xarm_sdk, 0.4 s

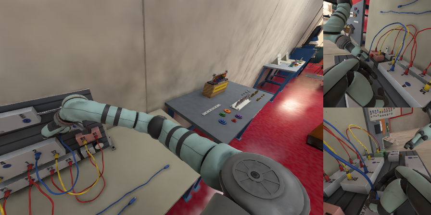R 594 83 273, 57 3 -82, 0 100 4, 2, tips 18 27 90, 16 45 89, 6 38 53. L 551 270 338, 57 14 -81, 0 98 17, 13, tips 14 -22 90, 14 -57 92, 5 -37 62. Base. Head -38 31. Camera 103 -53 639, 64 -52 -57, -61 -79 5
right.set_servo_cartesian([593.6, 83.3, 273.0, 177.4, 34.8, 178.8])
right.set_gripper_position(19)
right.move_thumb(18.1, 26.6, 90.4)
right.move_index(16.1, 44.6, 89.1)
right.move_middle(5.7, 37.5, 53.0)
left.set_servo_cartesian([551.0, 269.9, 337.7, 167.8, 34.3, 173.0])
left.set_gripper_position(132)
left.move_thumb(13.9, -21.8, 90.4)
left.move_index(14.3, -57.3, 91.6)
left.move_middle(4.9, -36.6, 62.4)
base.move(0.0, 0.0, 0.0)
head.move(-37.6, 31.0)

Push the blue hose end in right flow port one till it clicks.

right.set_servo_cartesian([592.5, 83.6, 274.7, 177.5, 34.7, 178.8])
right.set_gripper_position(126)
right.move_thumb(16.5, 20.5, 90.7)
right.move_index(14.7, 55.1, 91.1)
right.move_middle(5.7, 37.0, 55.5)
left.set_servo_cartesian([551.8, 270.1, 337.3, 167.8, 34.3, 173.0])
left.set_gripper_position(135)
left.move_thumb(13.9, -21.6, 90.4)
left.move_index(14.5, -56.8, 91.2)
left.move_middle(4.8, -36.9, 62.0)
base.move(-0.1, 0.0, 0.0)
